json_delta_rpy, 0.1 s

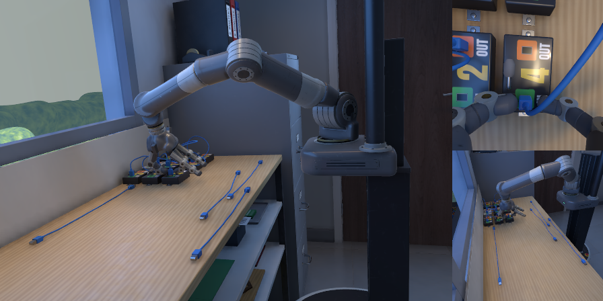R 655 100 39, -5 -29 -96, -100 -2 6, 24, tips 0 -24 158, 30 124 157, 0 23 160, -30 123 159. Base. Camera -11 1330 378, 33 -92 -19, -94 -32 -9

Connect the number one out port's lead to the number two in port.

{"arm": {"position": {"x": 0.4, "y": 1.2, "z": 0.3}, "rotation": {"roll": 4.4, "pitch": 0.2, "yaw": -0.4}, "grip": 0.15}}
